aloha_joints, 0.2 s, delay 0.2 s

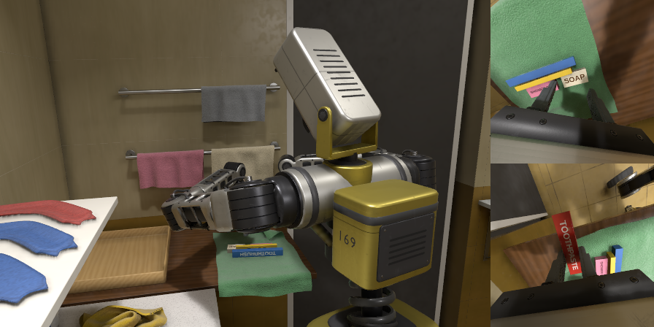R joints 83 31 -89 89 83 -87 -13, 488 -123 81, 2 0 -100, -95 32 -2, 25. L joints 71 18 -70 80 70 -99 1, 497 69 79, -1 -1 -100, 82 57 -1, 59. Torso joints 413. Base. Camera -528 501 571, 89 -41 -23, -42 -91 -3
[1.237, 0.321, -1.229, 1.391, 1.222, -1.729, 0.025, 0.53, 1.445, 0.533, -1.545, 1.545, 1.443, -1.521, -0.228, 0.23, 0.413, 0.000, 0.000, 0.000]

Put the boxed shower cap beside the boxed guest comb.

[1.264, 0.387, -1.239, 1.355, 1.249, -1.706, -0.340, 0.45, 1.454, 0.424, -1.559, 1.506, 1.459, -1.519, -0.125, 0.18, 0.410, 0.000, 0.000, 0.000]
